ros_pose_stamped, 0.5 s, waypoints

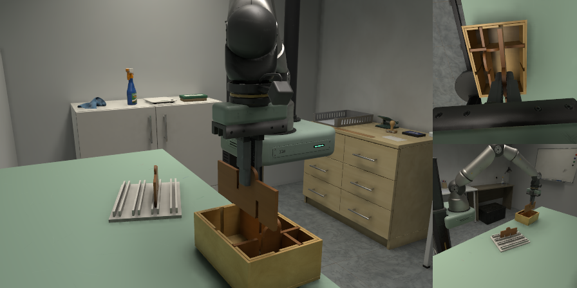R 516 -358 165, 0 0 -100, 3 -100 0, 5. Camera 997 -644 361, -88 42 -24, 43 90 -1
pose: {position: {x: 0.5156, y: -0.3578, z: 0.1654}, orientation: {x: 1.000, y: 0.013, z: -0.002, w: 0.002}}
gripper: {position: 0.0054}

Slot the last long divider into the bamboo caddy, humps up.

pose: {position: {x: 0.5202, y: -0.3566, z: 0.1579}, orientation: {x: 1.000, y: 0.013, z: -0.001, w: 0.002}}
gripper: {position: 0.0003}
